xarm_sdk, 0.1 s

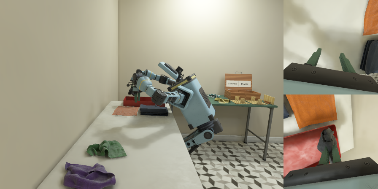R 740 -148 216, 34 13 -93, 87 32 36, 11. L 420 432 210, -1 1 -100, 5 -100 -1, 60. Base. Camera -274 2049 597, 37 -91 -19, -92 -38 3
right.set_servo_cartesian([740.4, -148.5, 216.5, 158.6, 0.0, 110.3])
right.set_gripper_position(87)
left.set_servo_cartesian([420.5, 431.9, 209.9, -179.5, 0.4, 2.7])
left.set_gripper_position(464)
base.move(0.0, 0.0, 0.0)

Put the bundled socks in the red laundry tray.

right.set_servo_cartesian([740.0, -148.5, 216.9, 158.5, -0.1, 110.1])
right.set_gripper_position(43)
left.set_servo_cartesian([420.1, 431.7, 209.9, -179.4, 0.3, 2.8])
base.move(8.8, -18.9, 0.0)
